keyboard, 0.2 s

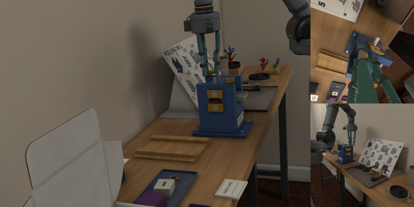R 154 311 1390, 1 100 0, 70 0 71, 35. Base. Camera 511, -3 28 96, 99 12 0

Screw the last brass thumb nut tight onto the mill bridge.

> w1 q23
